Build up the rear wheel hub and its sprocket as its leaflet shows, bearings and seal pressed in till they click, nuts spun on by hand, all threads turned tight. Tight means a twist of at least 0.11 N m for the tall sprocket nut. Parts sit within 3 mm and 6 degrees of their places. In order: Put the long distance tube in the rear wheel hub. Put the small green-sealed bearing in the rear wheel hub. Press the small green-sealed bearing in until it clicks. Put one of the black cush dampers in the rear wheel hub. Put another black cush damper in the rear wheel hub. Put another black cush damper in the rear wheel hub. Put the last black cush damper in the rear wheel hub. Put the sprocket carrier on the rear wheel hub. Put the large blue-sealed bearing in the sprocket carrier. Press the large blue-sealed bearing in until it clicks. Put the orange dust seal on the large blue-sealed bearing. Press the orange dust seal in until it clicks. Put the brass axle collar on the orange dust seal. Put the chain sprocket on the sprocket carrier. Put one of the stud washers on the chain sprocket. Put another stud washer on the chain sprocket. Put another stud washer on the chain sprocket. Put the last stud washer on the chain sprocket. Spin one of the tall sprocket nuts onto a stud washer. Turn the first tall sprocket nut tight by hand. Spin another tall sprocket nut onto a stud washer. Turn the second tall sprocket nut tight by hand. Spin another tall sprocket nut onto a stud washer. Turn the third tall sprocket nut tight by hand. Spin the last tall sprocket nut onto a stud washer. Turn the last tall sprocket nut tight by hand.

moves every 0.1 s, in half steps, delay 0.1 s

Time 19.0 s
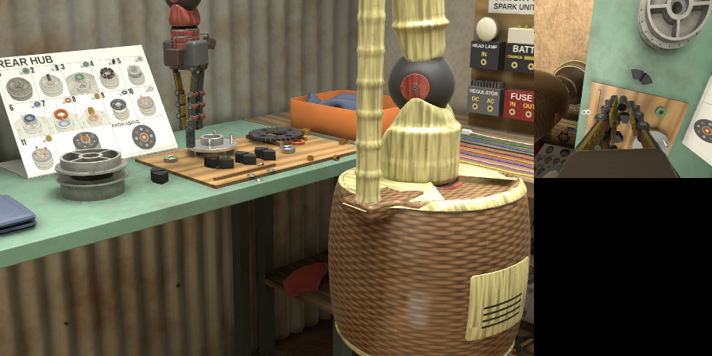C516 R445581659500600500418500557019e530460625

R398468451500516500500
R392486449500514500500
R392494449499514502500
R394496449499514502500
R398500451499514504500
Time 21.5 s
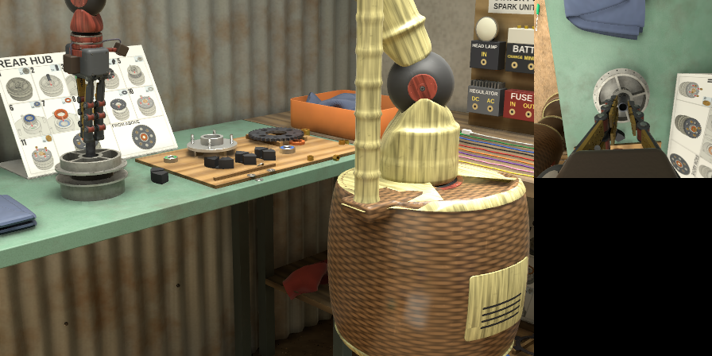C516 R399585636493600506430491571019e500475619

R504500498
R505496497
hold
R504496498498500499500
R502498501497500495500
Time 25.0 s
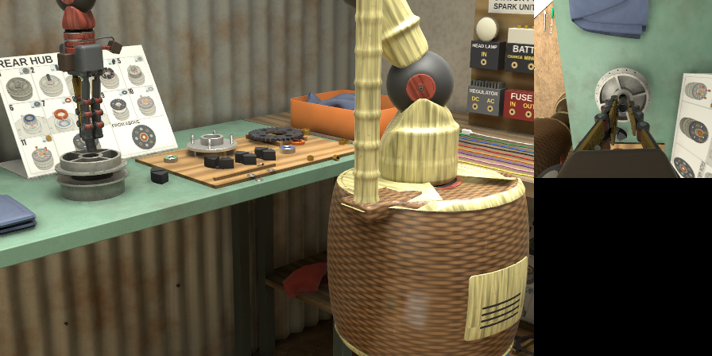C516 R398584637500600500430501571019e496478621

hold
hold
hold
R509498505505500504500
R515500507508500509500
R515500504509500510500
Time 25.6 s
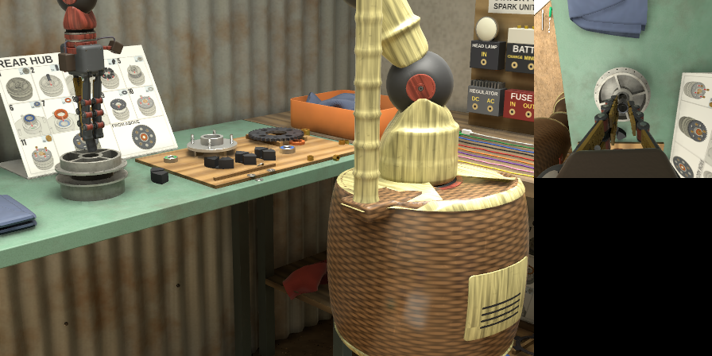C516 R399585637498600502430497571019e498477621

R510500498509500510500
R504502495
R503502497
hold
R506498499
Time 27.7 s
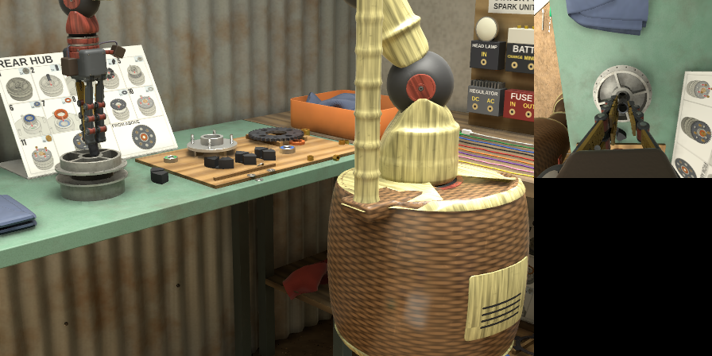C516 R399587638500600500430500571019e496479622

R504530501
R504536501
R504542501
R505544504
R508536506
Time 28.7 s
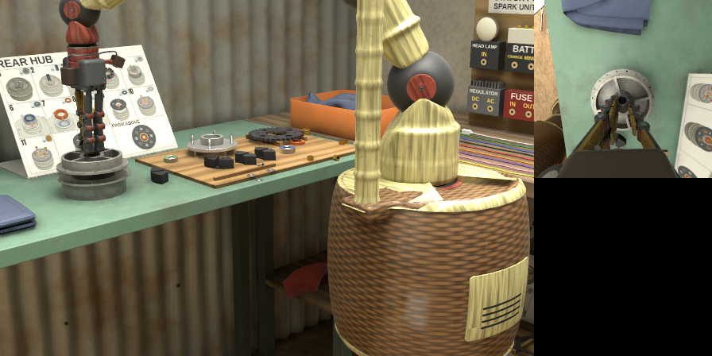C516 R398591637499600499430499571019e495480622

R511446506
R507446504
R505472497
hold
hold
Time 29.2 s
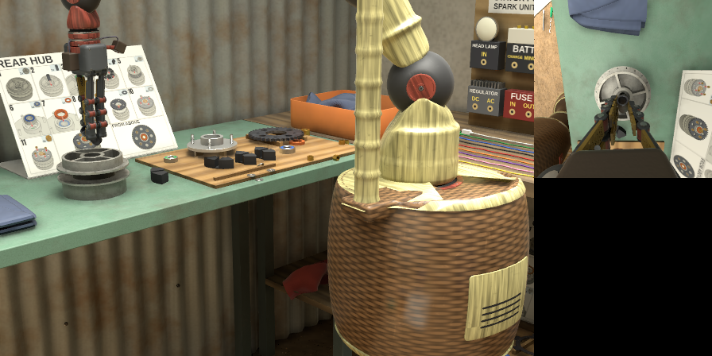C516 R400584638500600500430500571019e497478622

hold
hold
R504486501
R506480505499500502500
R514480530495498506500
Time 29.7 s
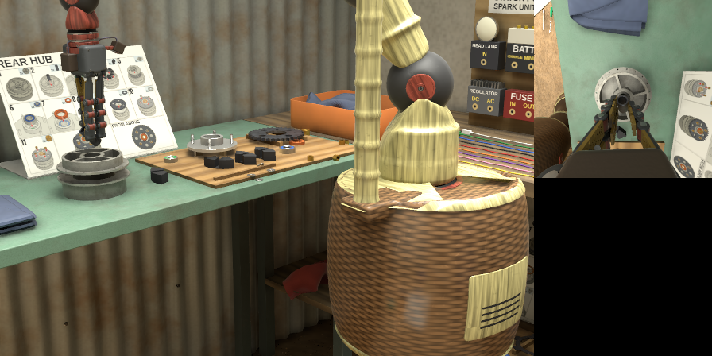C516 R399583638500600500430500571019e497477622

R524486559488496511500
R532488581478494521500
R536494588471492525500
R535506583467492530500
R530520574467492530500
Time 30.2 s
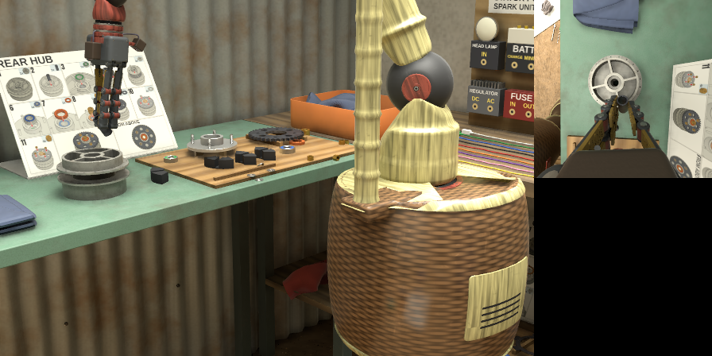C516 R406581655485597483426500568019e508473635

R523540560469492528500
R520556548467490527500
R516574534466490529500
R512582523467492527500
R508580512474494522500
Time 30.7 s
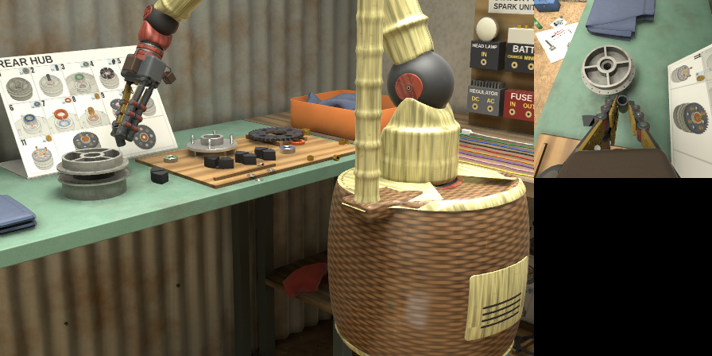C516 R410596669464581454421500561019e507484653

R505570504483496514500
R504548498491498508500
R504526498
R504510498
R504506498
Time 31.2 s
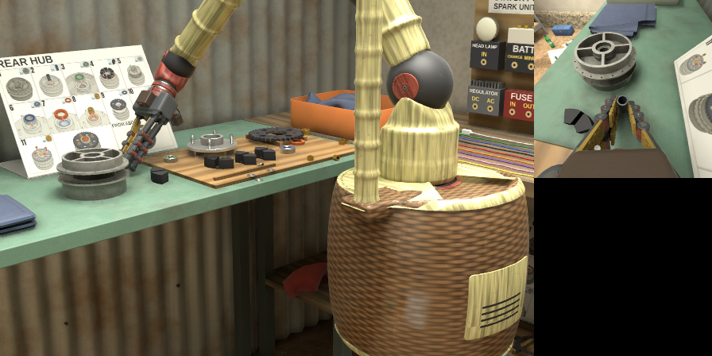C516 R411610670459572444419500559019e504493660

R504504498
R503502500
hold
hold
hold
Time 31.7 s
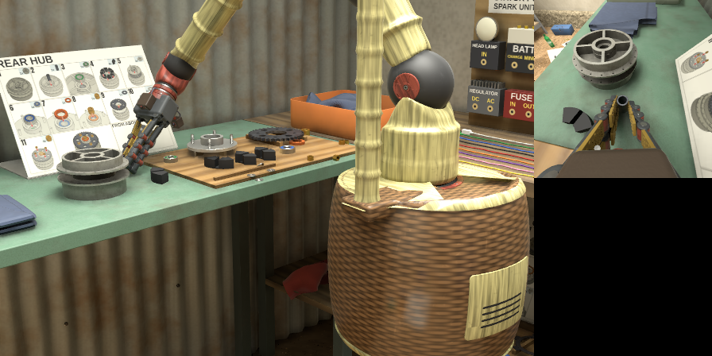C516 R411611670459572444419500559019e504494660

R501498498501500498516
hold
hold
R504498498
hold
hold
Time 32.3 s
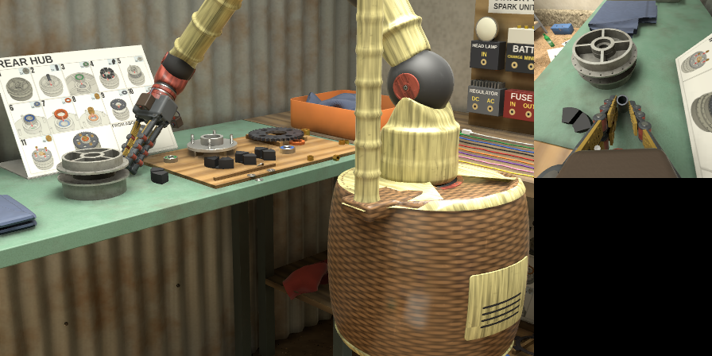C516 R411611670459572444419500559030e504493660

hold
hold
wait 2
R508482506
R513466513
R514446517
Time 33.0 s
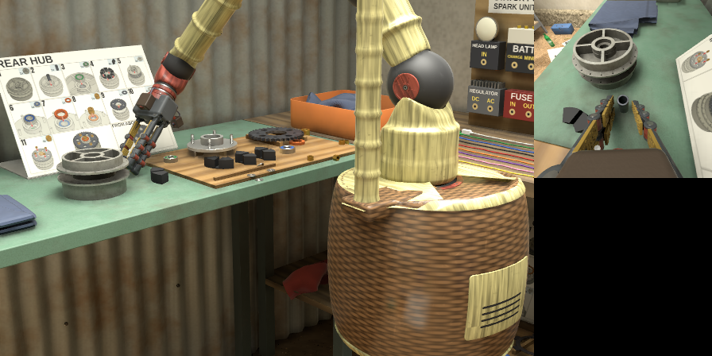C516 R411609671459572444419500559035e505492660

R514438514
R503446503507500495500
R493468489515500489500
R490488484524500481500
R495494488531500479500
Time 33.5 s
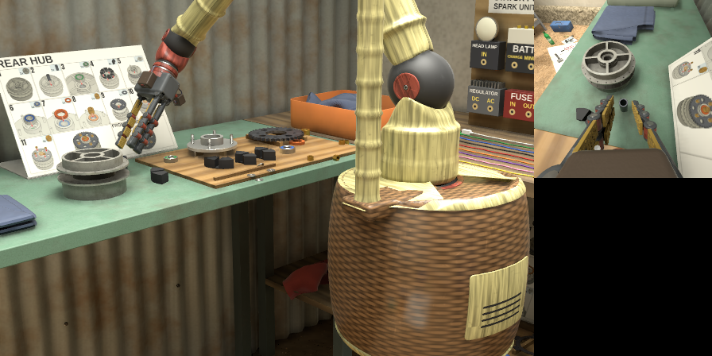C516 R412598672463578449420500559035e507485654

R498496493535500477500
R501496496535500474500
R498496496535500474500
R498496496533500476500
R498498493535500477500
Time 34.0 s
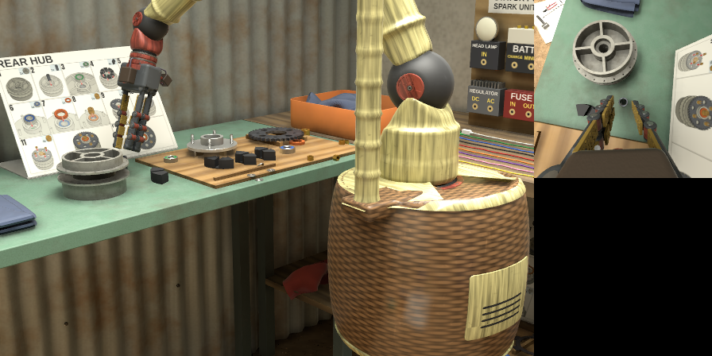C516 R411599670482595475420500560035e504480643

R498498493535500477500
R493500486529500480500
R490502484521500484500
R495502488513500490500
hold
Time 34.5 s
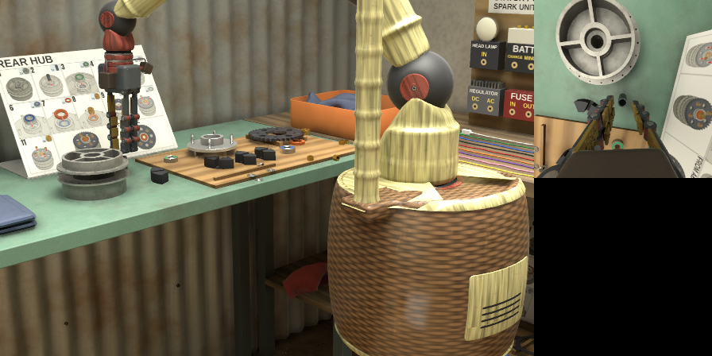C516 R408599667499600499420500560035e497482635

hold
hold
hold
R501498498
R501498498
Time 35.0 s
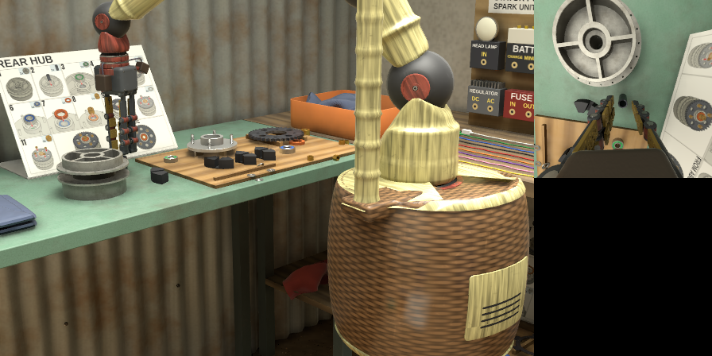C516 R408599667500600500420500560035e497482635

R501498498
R503498497
hold
hold
hold
R504506501
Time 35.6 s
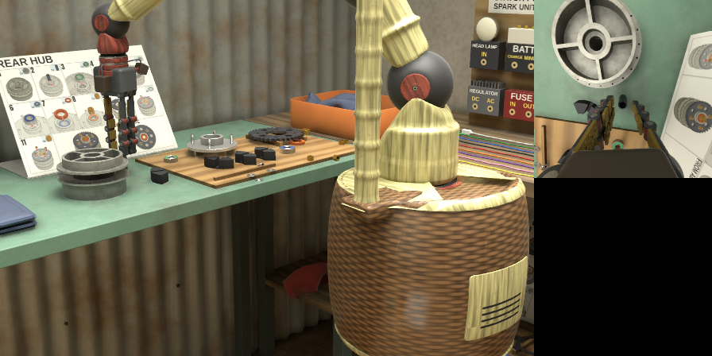C516 R408600667500600500420500560035e497482635

R506514502
R506518502
R504512501
hold
hold
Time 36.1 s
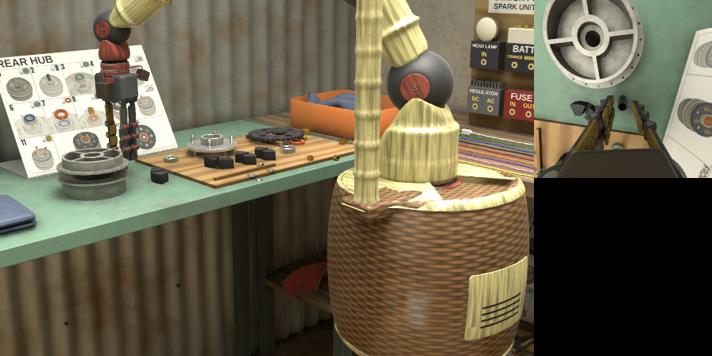C516 R409604667500600500420500560035e496484636

hold
R503496500500500500478
hold
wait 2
R503496500
hold
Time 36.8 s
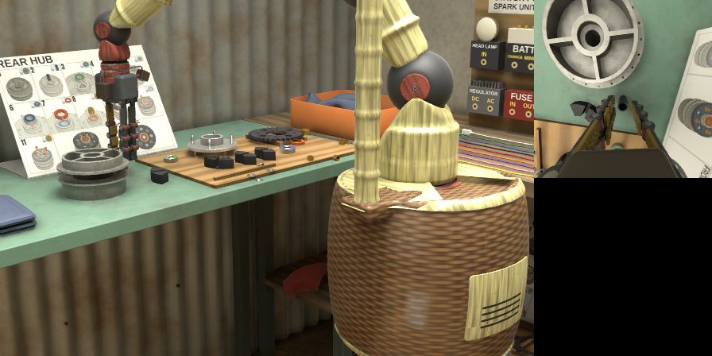C516 R409604667500600500420500560024e496484636

hold
hold
hold
R503496500500500500491
hold
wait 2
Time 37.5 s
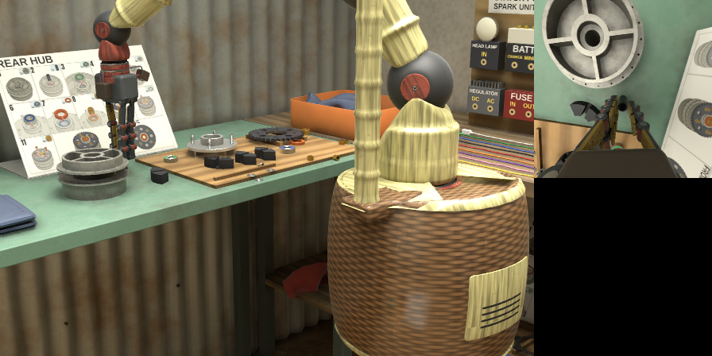C516 R409604667500600500420500560019e496484636

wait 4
R504494501
hold
hold
hold
R503464497500502500500
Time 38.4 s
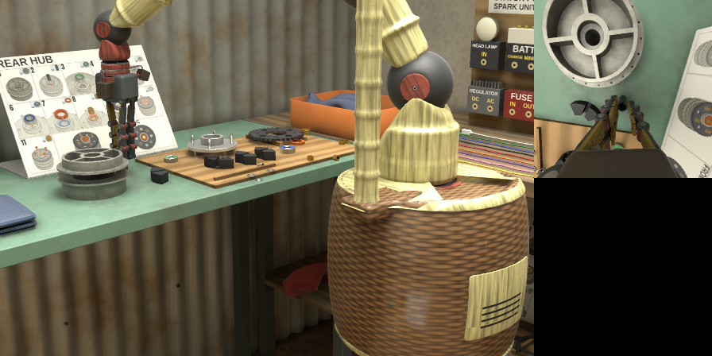C516 R409604667500600500420500560019e496484636

R501430493500506500500
R497398485500512500500
R493392471500516500500
R482402446500520500500
R476426420500522500500
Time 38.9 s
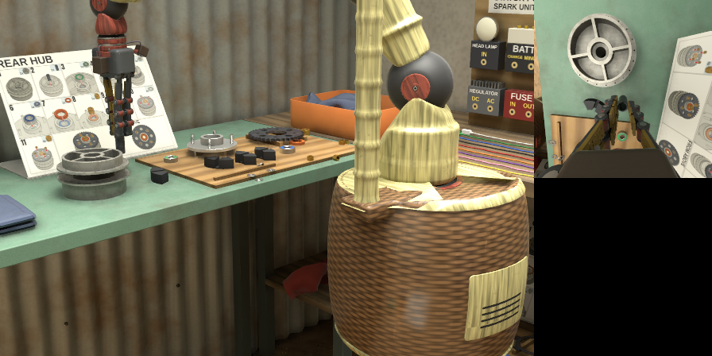C516 R408586664500600500424500566019e501477633

R468460401500522500500
R467488399500518500500
R474512416498514499500
R483520439497508500500
R494512469
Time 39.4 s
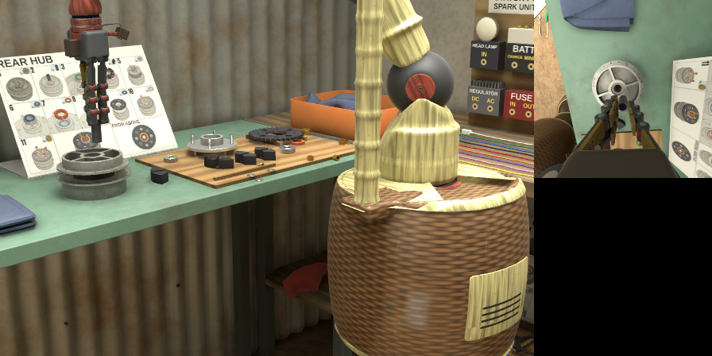C516 R399579640501600501437500578019e497477622

hold
R504496501
hold
hold
R501496498
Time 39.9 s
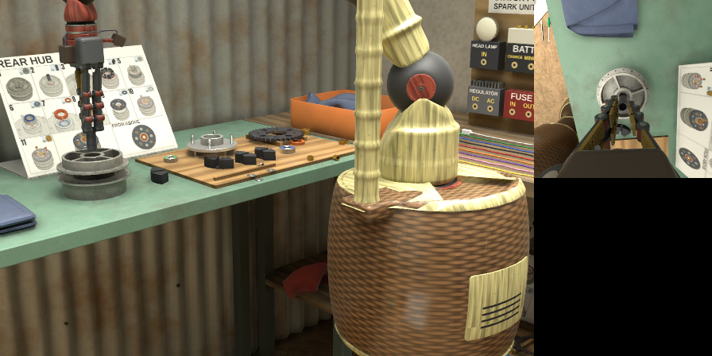C516 R399581638500600499438500578019e497478622

hold
R501494498
hold
hold
hold
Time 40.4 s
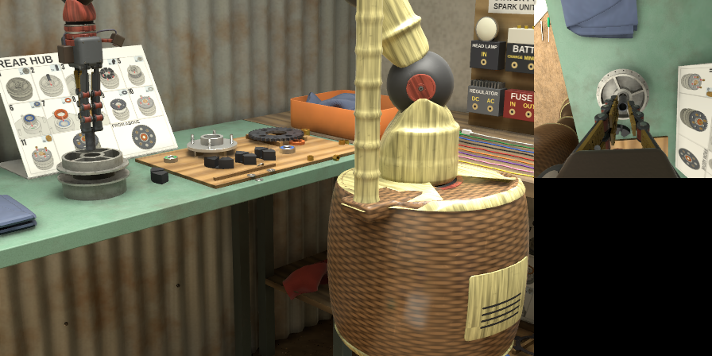C516 R398580638500600500438500578019e497478621

R506502499
R506508499
R504510501
R503506500
R503502500
R504500498502500501500
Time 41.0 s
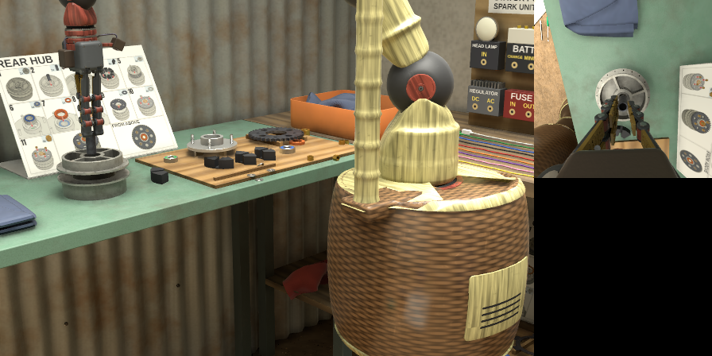C516 R398583638500600500438500578019e497478622

R505500497505500504500
R505502497508500506500
R507502495511500509500
R507500495511500509500
R505500497
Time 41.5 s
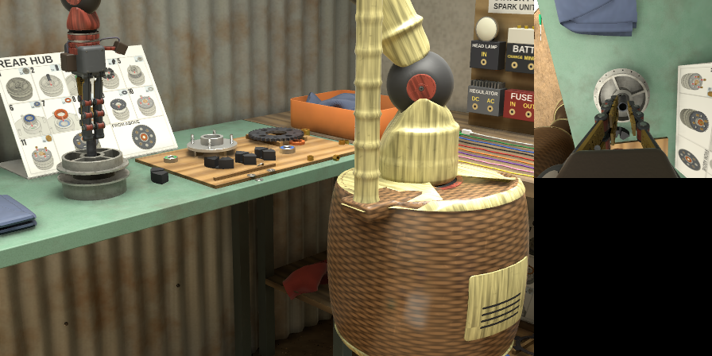C516 R399585637495600505438493578019e500476619

R504500498
R503502500
R504500498
hold
R505494497
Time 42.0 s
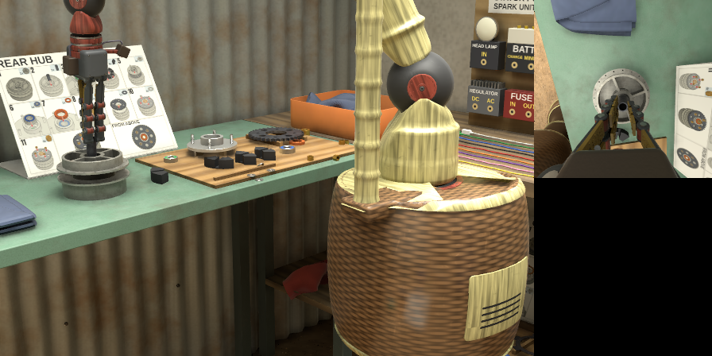C516 R399586637494600507438491578019e500476619

R504496498498500499500
R502498501497500497500
R500498503494500495500
R499500504492500494500
R499502504492500494500
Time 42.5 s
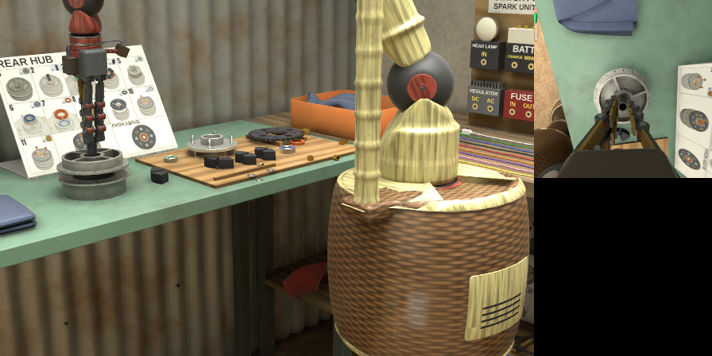C516 R399585637497600504438495578019e498478620

R499504504493500496500
R502504501496500499500
hold
hold
R503498500
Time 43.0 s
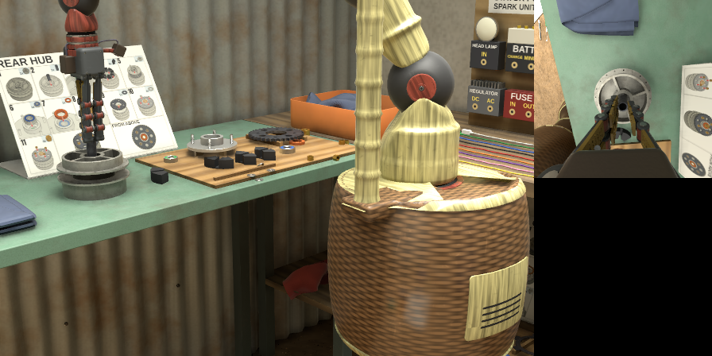C516 R399586638499600500438500578019e496479622

R503496500
R504494501
R504494501500500500500
R504496501
R503498500
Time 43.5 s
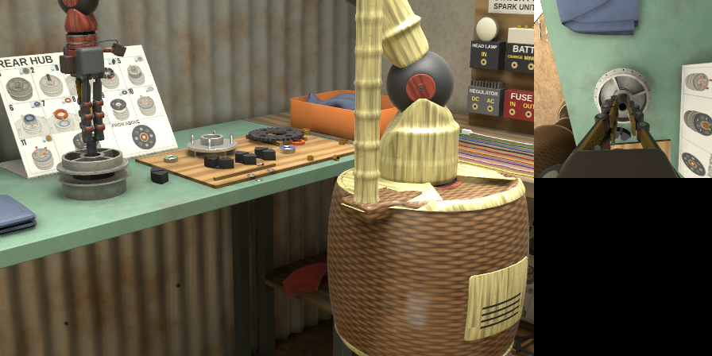C516 R399585638500600500438500578019e496479622

hold
R503500500
hold
R503500500
hold
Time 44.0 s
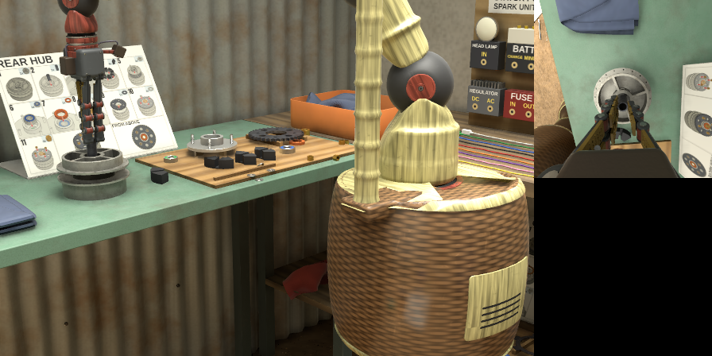C516 R399586638500600500438500578019e496479622

hold
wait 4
R506496499
hold
hold
hold
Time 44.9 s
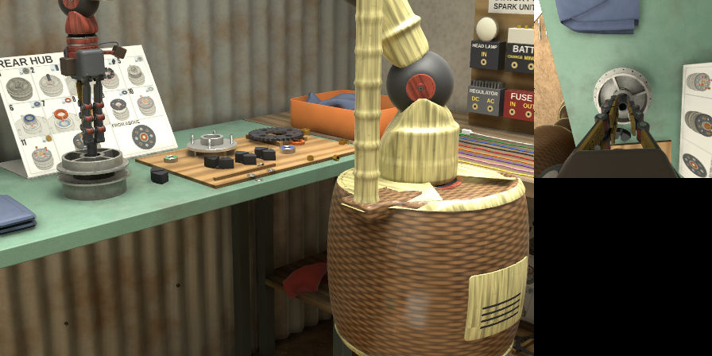C516 R399587638500600500438500578019e496479622

R504504501
R504512501
R503518500
R503518500
R503514500
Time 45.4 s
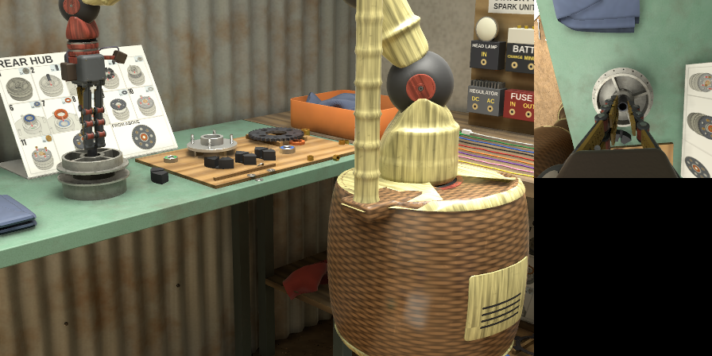C516 R399590638500600500438500578019e495480622

R503508500
R504504501
R504504501
hold
hold
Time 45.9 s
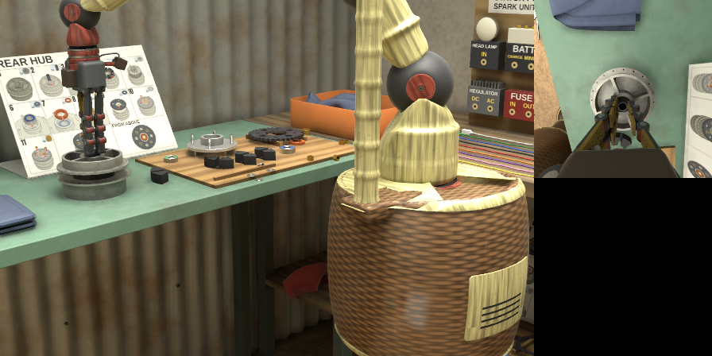C516 R399593638500600499438500578019e494481622

hold
R503498500500500500510
hold
hold
hold
hold
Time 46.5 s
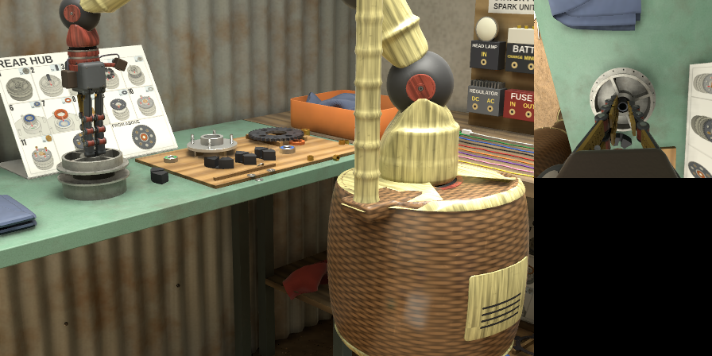C516 R399593638500600499438501578021e494481622

hold
R504496498
hold
hold
hold
R518484523502500501521
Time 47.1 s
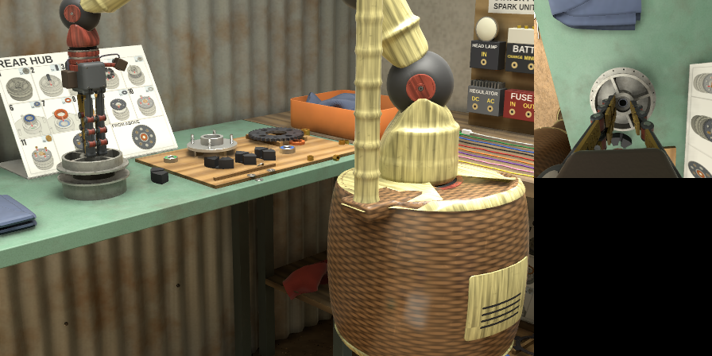C516 R399593638500600499438500578029e494481622

R533474548
R551472573
R559484588
R563492596
R564496598
